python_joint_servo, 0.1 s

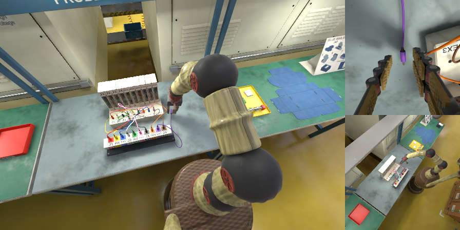R joints -4 5 56 86 6 21 11, 583 48 72, 19 5 -98, 21 97 9, 39. Torso joints 244. Base. Camera 44 176 921, 50 -12 -86, -23 -97 0
arm.servo_j([-0.066, 0.092, 0.969, 1.508, 0.101, 0.372, 0.197])
arm.gripper.move(0.039)
torso.move(0.244)
base.move(0.000, 0.000, 0.000)

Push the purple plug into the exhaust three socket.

arm.servo_j([-0.077, 0.089, 0.977, 1.518, 0.071, 0.336, 0.269])
